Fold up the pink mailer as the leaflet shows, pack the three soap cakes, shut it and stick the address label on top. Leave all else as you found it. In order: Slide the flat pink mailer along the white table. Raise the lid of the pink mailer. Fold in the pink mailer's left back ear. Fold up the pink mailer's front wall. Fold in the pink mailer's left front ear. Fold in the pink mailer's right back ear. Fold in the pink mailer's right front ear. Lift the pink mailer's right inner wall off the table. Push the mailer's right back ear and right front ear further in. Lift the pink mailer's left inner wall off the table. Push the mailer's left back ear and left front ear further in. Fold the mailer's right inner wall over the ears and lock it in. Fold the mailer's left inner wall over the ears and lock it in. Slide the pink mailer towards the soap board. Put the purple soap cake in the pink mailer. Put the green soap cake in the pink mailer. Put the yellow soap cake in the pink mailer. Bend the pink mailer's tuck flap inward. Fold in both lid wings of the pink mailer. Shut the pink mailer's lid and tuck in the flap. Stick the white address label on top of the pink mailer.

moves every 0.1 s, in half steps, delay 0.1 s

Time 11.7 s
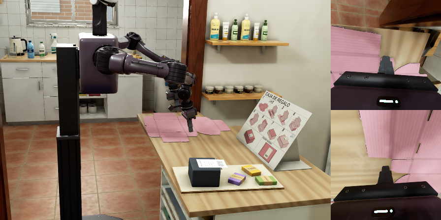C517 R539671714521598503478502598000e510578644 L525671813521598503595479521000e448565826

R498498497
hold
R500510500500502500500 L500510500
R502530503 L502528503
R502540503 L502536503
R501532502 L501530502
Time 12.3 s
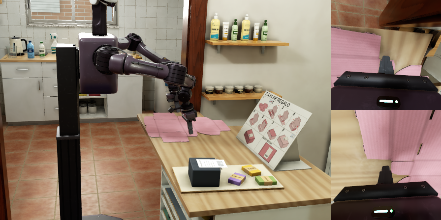C517 R539676715520598502479502598000e510581646 L526676814521598503595479521000e449567825

R500522500 L499522498e511522496
R498518497 L496518498e507524496
R496512498e501502509 L496512498e505518497
hold
hold
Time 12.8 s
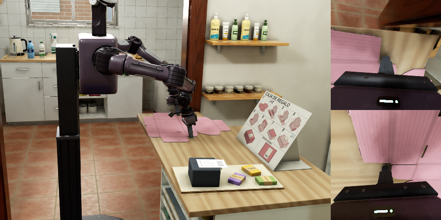C517 R540680715521598503479502598000e510583647 L526680814522598503595478521000e450571825

hold
R494506501 L494506494
R489504504 L491504489
R485504506 L488502484
R484504505 L485502478
R484504496501498502500 L486502476
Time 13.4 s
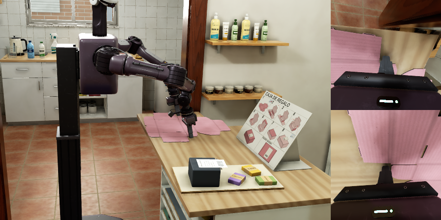C517 R539680715522598502479503598000e510583647 L526680812521598504595478521000e449571826

R486504480 L486502469
R489504460501498502500 L484502456498498501500
R493502439499496503500 L481502439498496501500
R497502426499494503500 L482502425498496501500
R496502421 L481502419498496501500
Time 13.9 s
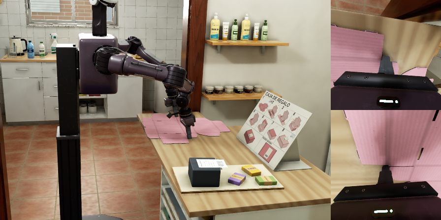C517 R537680707521598503476502597000e508582636 L522680802521598503595479524000e450571825

R495502420500496500500e484486436 L478502418498494501500
R494502421497494499500 L478502418
R495502422497494499500 L478502418498496501500e533502477
R495502422500496500500 L476502419498494501500
R496502424500496500500 L479502420500496500500
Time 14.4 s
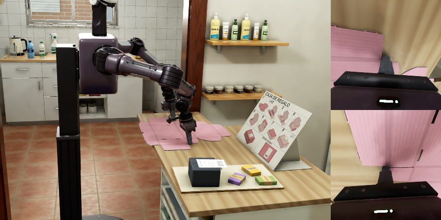C517 R536680689521598504472502596000e504579621 L518680783521598504594479528000e455572821

R496502429498496501500 L481502423500496500500
R497502455 L486502452
R498502485 L493502483
hold
hold
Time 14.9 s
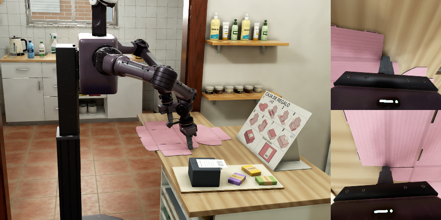C517 R536680675520598505470502595000e497578610 L514680768520598505593479530000e461574816

R502496496 L500496504
R506488490 L501488509
R506478490500498500500 L502478511497498499500
R500470496499494498510 L502472508497496499500
R496470505499494498507 L507472505499494498500
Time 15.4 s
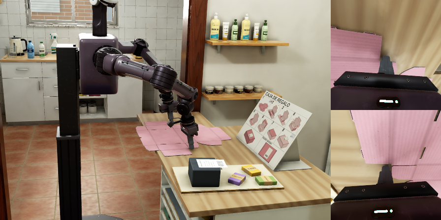C517 R537678673520598504469502595000e496577608 L514678770520598504593479531000e460573818

R487478514500494500516e507488508 L520476502502494499500
R468488537500494500500e515492519 L549486497505494497500
R452494557500494500531e522504531 L577494490506492494500
R441498566501494502500e526508541 L590498488508490493500
R437496571503492501525e526506545 L592496488508490493500
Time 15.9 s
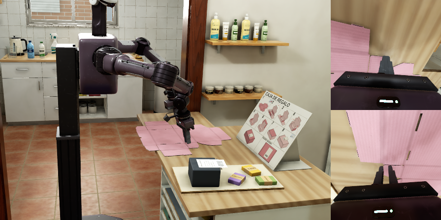C517 R529673682520598505463502593027e500575613 L528673769523597509590475537000e468572809

R434496573502492499500 L597494488508492493500
R434496573500492500515 L597494488508492493500
R437496571501492502500 L592496488507490492500e544512412
R439498567503492501510 L589496490507492492500
R446500559502494499500 L577498490508494493500
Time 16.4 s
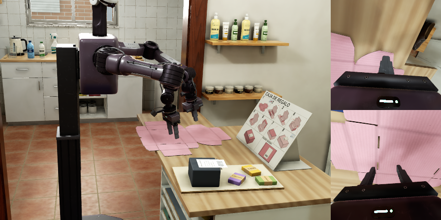C517 R512672702519598508456501590066e507578629 L555672766527595518584468543000e480575787

R455504547500496500500 L562502492506494494500
R472514528 L535512496504496495500
R486524512500498500500 L511522498
R495528503 L497520499501500497500
R498526501e499512503 L496510500
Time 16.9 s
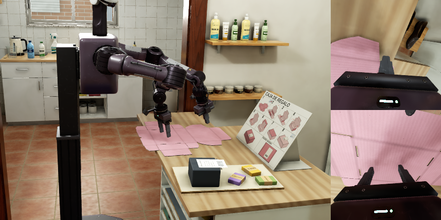C517 R504675710519598509453501589069e508582637 L567675764529593522582464545000e483580774

R498524501e500508504
R497522499
R499520498500500500500
hold
hold
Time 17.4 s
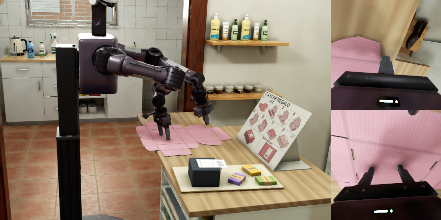C517 R504679710519598510453500588068e508583637 L567676764530593522581463545000e483581774

hold
hold
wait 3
L497498502
hold
hold
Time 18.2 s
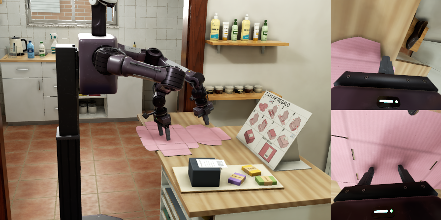C517 R504679710519598510453500588068e508583637 L566676764530593522581463545000e483581774

hold
R502520499 L502508503
R504520500 L503516505500498500500
R504520500500498500500 L497514502
R507520500 L493508500
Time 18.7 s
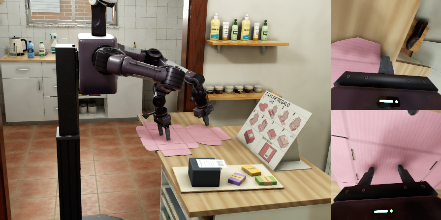C517 R504679710518598510453500588068e508583637 L567678764530593523581463545000e483583773

L489504497
L488502495
L491500496
L490500494497500502500
L491494496492502502500
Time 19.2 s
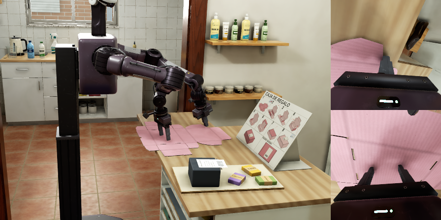C517 R504679710517598509453500588068e508583637 L566679764531592523580462546000e483583775

L491488496487504501500
L491488496479506500500
L491490496469508499500
L491490496465510499500
L490490494465512499500e477498557
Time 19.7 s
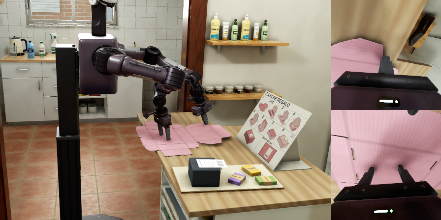C517 R504679710517598509452500588069e508583637 L565676764534594504581469549000e479580790

L492490493465512499500e479500547
L492492493464510498500e477508543
L492492493464508498500
L491492492463508500500
L491490492463508500500
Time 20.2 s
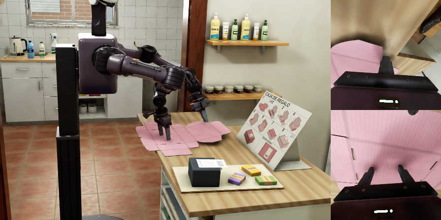C517 R504679711517598509452500588069e508583637 L565673764536589471584482551000e472582802

L491490492465508499500
L489488493469502502500
L489484493473496509500
L486480492479490516500
L484474493485486522500
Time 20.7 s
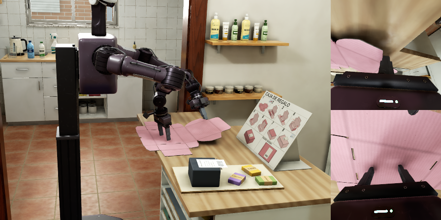C517 R504679711517598509452500588069e508583637 L564669764535578448584499554000e468585806

L479458491490496522500
L473446490494508517500
L469444490495514515500
L465444488495514512500
L458446487497516511500
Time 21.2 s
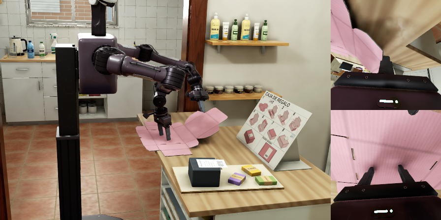C517 R504679711517598509452500588069e508583637 L558656762522578442584516552000e469578807

L450446485496518509500
L441450481494520510500
L438454480494520510500e487466514
L458474487497514506500
L484492493
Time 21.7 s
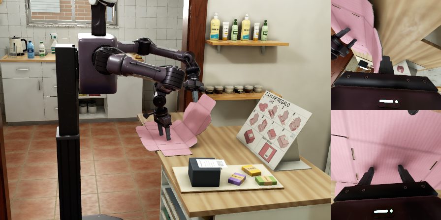C517 R504679711517598509452500588069e508583637 L546642759508577437589523539000e466570811

hold
hold
R504518500506500490500 L464486490499502503500
R504518500510500481500 L433470483498502504500
R504518500511500480500 L426470483498502504500
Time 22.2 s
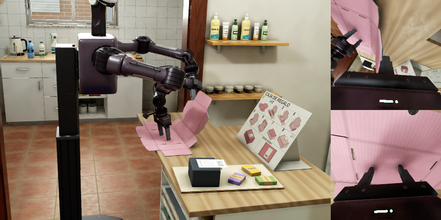C517 R504679711522597512452500588069e508584636 L539639757504577436590525536000e461569817

R504518500510500481500 L434480485
R504518500509500483500 L437486483
R504518500509500483500 L432490482498500501500
R504518500509500483500e496508489 L429498481497500502500
R504518500509500483500e497504490 L429506481497502502500
